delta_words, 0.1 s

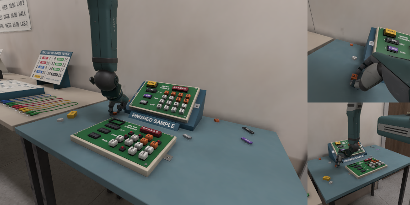R -166 257 670, -35 89 30, 63 -2 77, 14, tips 16 25 125, 16 64 125, 6 44 73. Base. Camera 272, 2 29 96, 100 -5 0

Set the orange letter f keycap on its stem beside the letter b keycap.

R left 2 up 2 away 2 tipnear 9 ccw 19 tipright 15 open 5t499498500i499506500m500500500 B500500500
